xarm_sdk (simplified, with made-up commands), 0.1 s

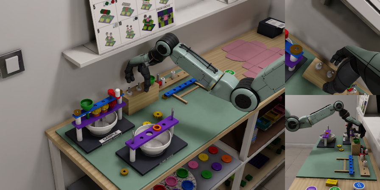R 767 -27 131, 3 0 -100, 96 -28 3, 76, tips 19 9 149, 31 103 150, 8 104 150, -13 49 79. Base. Camera 115 1134 1000, 39 -72 -57, -87 -49 3
arm.set_servo_cartesian([767.4, -26.7, 131.4, 178.5, -0.3, 73.5])
arm.set_gripper_position(558)
arm.move_thumb(19.4, 8.7, 148.9)
arm.move_index(31.1, 103.0, 150.3)
arm.move_middle(8.2, 103.8, 150.0)
arm.move_ring(-13.4, 48.6, 79.3)
base.move(0.0, 0.0, 0.0)

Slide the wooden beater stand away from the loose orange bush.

arm.set_servo_cartesian([768.9, -28.3, 121.7, 178.5, -0.4, 73.5])
arm.set_gripper_position(561)
arm.move_thumb(19.4, 9.2, 148.9)
arm.move_index(31.1, 102.5, 150.3)
arm.move_middle(8.1, 103.6, 150.0)
arm.move_ring(-13.3, 48.6, 79.4)
